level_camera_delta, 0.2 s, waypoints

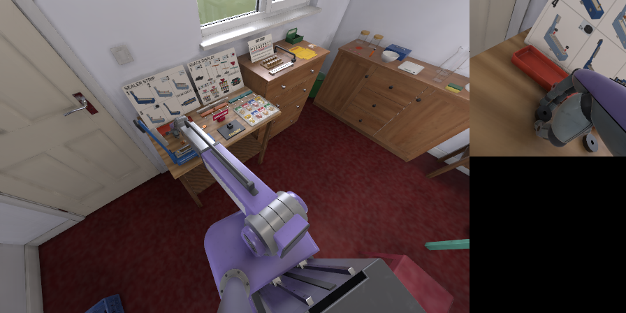R -397 814 703, -12 99 -3, -61 -5 79, 24, tips 15 27 122, 24 66 123, 7 66 123, -8 30 73, -18 31 65. Base. Camera 831, 0 84 55, 100 0 0

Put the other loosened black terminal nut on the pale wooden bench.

R500500500500500500503t500498500i500502500m500502500r500500500l500500500 B500500500
